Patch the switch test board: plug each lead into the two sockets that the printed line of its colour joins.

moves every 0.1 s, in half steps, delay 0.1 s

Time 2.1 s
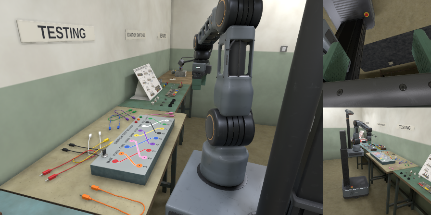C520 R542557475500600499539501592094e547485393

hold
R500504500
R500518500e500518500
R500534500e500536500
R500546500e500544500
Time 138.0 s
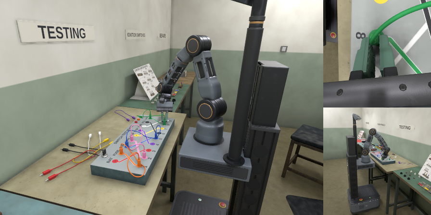C520 R503618513500587450400500499011e542510499

R500500500500500500500
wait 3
R500500500500500500518
hold
hold
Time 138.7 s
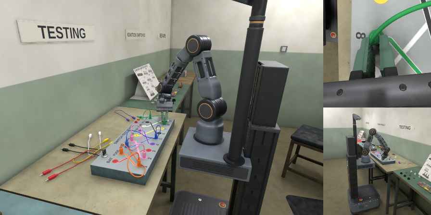C520 R503618513501587450400500499011e542510499

hold
hold
hold
R502494504
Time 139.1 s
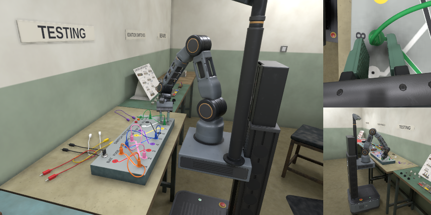C520 R503618513501587450400500499029e542510499

R510470521
R520446536
R543434542502502498500
R554436538502506496500
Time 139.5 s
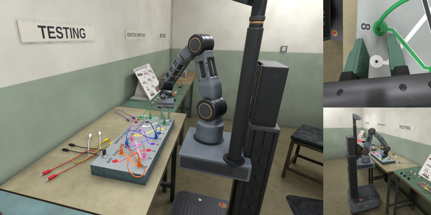C520 R506612517500587450400500499029e546508497

R534452531503516490500
R503472526504526483500
R482488520504530481500
R474494517506532481500
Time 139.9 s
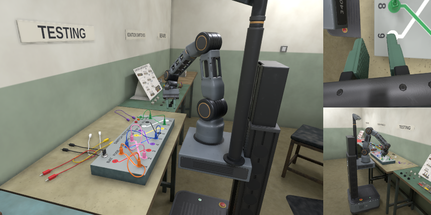C520 R512601525501588452401509514029e551507493

R469498515506532481500
R469502513506532481500
R467502514506532481500
R469502513506532481500
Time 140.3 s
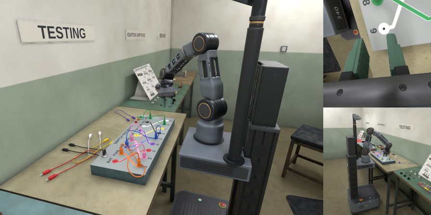C520 R505601528503590456410521538029e548508496

R469502513506532481500
R469502513506532483500
R469502511506530483500
R469502511504530481500
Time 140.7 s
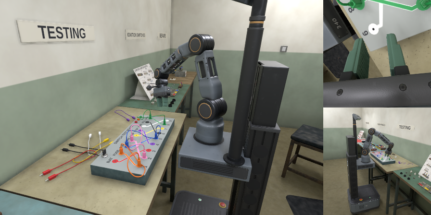C520 R498601531505591459425531559029e543509499

R467502514504532481500
R467502514506532481500
R467502512506532481500
R467500510506532483500
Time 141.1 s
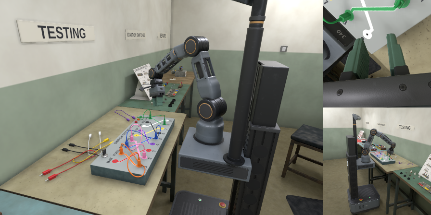C520 R491602534510592461447538576029e538512503

R467502512506532483500
R467502512506532481500
R467502512506530481500
R465500510506532481500
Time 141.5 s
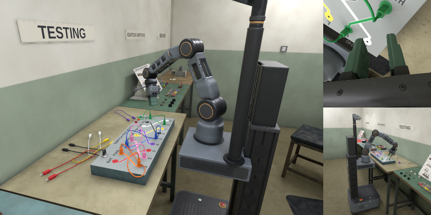C520 R485602536513592463469539587029e534514505

R465500510506532483500
R465502510506532483500
R465502510506532481500
R465502510506532481500
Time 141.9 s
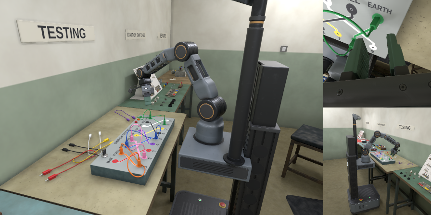C520 R477602538517592464496537593029e527518508

R463504512506532481500
R463504510504530483500
R463508510504530483500
R463510510506532481500
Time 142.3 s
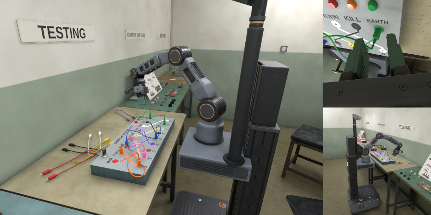C520 R468603541522590463527531591029e519526512

R463514510506532481500
R461518510506532483500
R461524512506532483500
R461530512506532481500
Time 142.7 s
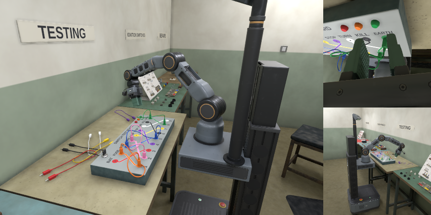C520 R459607543525589461552521583029e511535516

R461536510506532481500
R459542511506530483500
R459548513506530483500
R463552512504530483500
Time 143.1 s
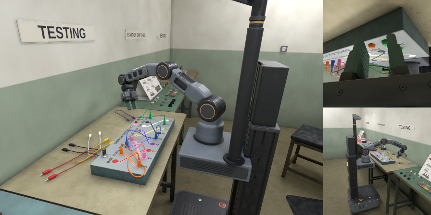C520 R450615546528587459573509568029e503550520

R471550509503524488500
R481544506503514492500
R490526501502506496500
R498508500
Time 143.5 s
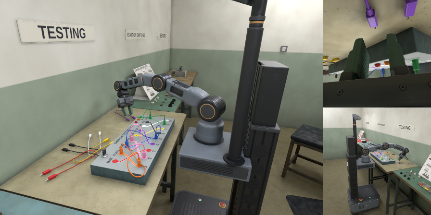C520 R445625547530585457582500557029e498563523

hold
hold
R500512500
R500526500500502502500
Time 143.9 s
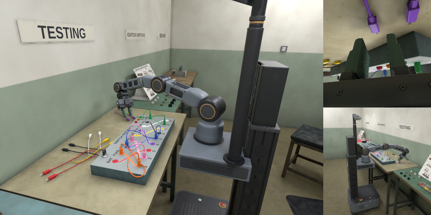C520 R445626547530585457583500556029e498564523

R500530502
R500526502
R500516500
hold
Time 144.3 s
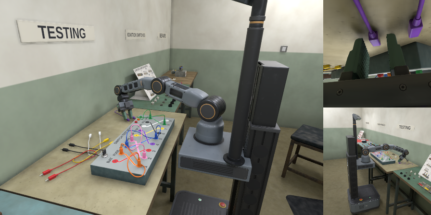C520 R445631548529585456583501556029e498566523

hold
R500500500500500500471
hold
hold
hold
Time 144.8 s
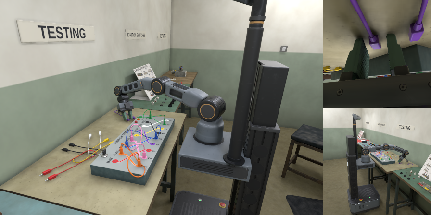C520 R445632547529585456583500556028e498566523

hold
hold
hold
hold
R500498496
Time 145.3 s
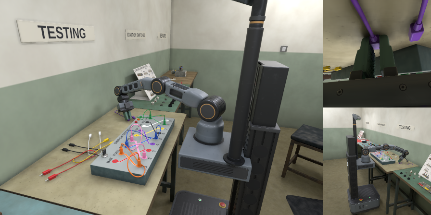C520 R445632547529585456583501556011e498566523

R501490476500508500500
R503480451500516500500
R506480429500524500500
R509488413500530500500
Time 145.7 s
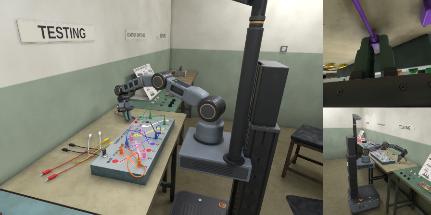C520 R446629538524585454589500546011e500553519

R508498405500532500500
R508506407500532500500
R506514425500526500500
R505516449498518500510
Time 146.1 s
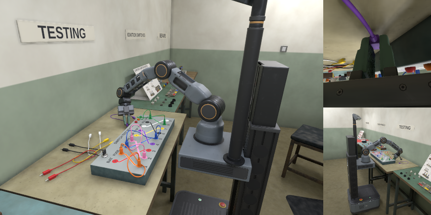C520 R447630518513586450597500525011e504539511

R501510476498508500509
hold
R500500500
R500500502498500500500
